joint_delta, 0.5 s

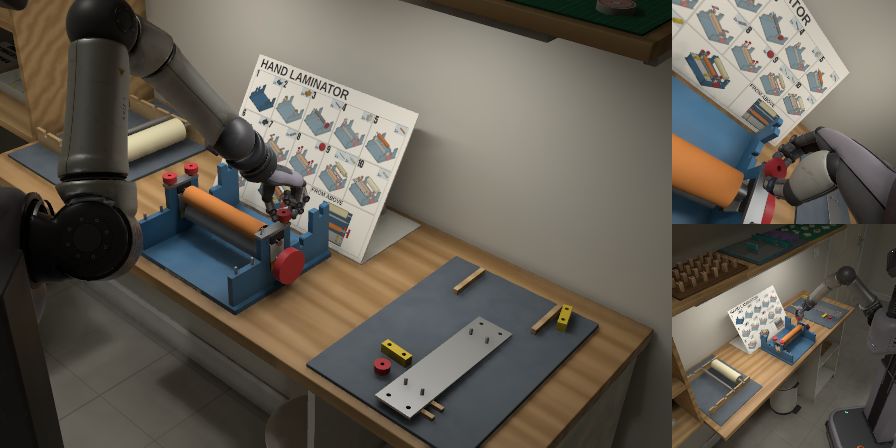R joints 144 -3 -34 119 -57 -2 96, 427 -395 1003, -1 0 -100, 49 -87 0, 19, tips 13 23 104, 20 55 105, 5 55 105, -8 36 47. Torso joints 816. Base. Camera -820 -395 1779, 84 -6 -54, -6 -100 2

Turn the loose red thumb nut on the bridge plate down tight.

R475497423516429718365505t500496500i500503500m500503500r500499501 B500500500
